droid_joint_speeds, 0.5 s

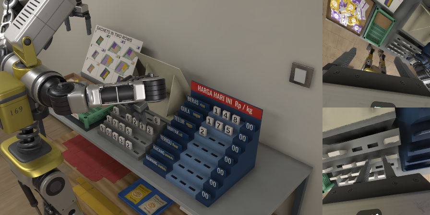R joints 96 42 -116 116 68 -65 80, 428 -159 137, 26 0 -97, 1 -100 0, 37. L joints 133 45 -101 94 -59 108 -112, 403 220 469, 0 0 -100, 30 -95 0, 110. Torso joints 479. Base. Camera -445 -1208 1043, 59 61 -53, 71 -70 -2

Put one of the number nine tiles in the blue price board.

[-0.09, -0.02, -0.02, -0.08, -0.07, 0.08, -0.02, 0.67, 0.00, 0.00, 0.00, 0.00, 0.00, 0.00, 0.00, 0.00, 0.000, 0.000, 0.000, 0.000]
